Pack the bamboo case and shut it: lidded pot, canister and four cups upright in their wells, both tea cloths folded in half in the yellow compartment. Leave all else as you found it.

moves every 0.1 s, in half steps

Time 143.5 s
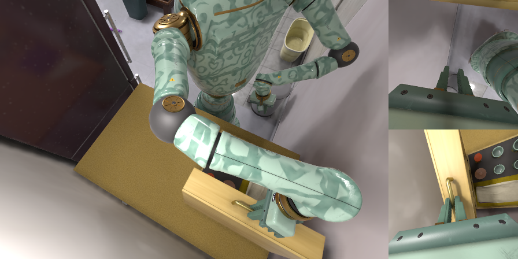C568 R534630247466592481544534583010e488580289 L586720365526595486416530546020e636635380

R546510590498502502500
R546516590498502502500
R546522588
R545528586498500500500
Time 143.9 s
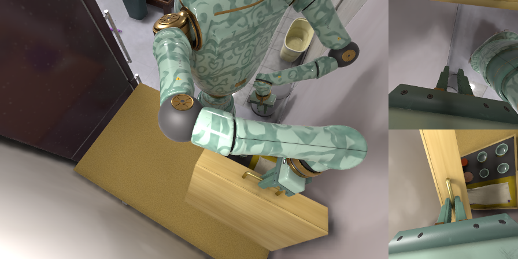C568 R544634266465591479544536582010e492580289 L586720365526595486416530545020e636635380

R543534583498500502500e538508504
R541540583498502502500e544518504
R542546581498502502500e550530505
R539552576498502502500
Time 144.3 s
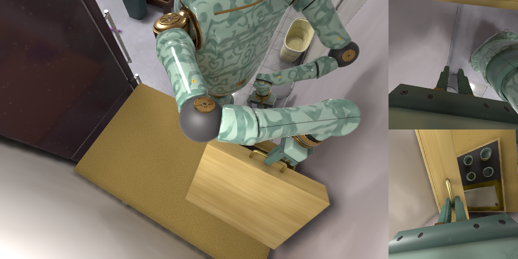C568 R554643283463590476543540581010e501583290 L586720365526595486416530546020e636635381

R537556574496500501500e553534510
R536562569e554532514
R534566567498502500500
R531570562496502501500
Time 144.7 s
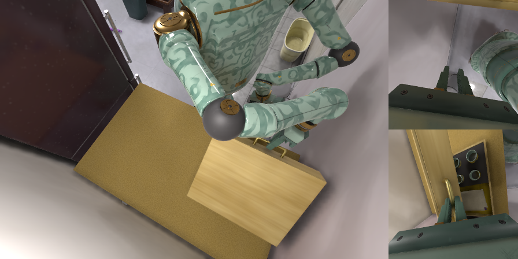C568 R561654296462589474542542580010e513590293 L586719365526595486416530545020e636635381

R530576560
R527580555498502500500
R526582551496502499500e547552529
R523586546496502501500e544552532
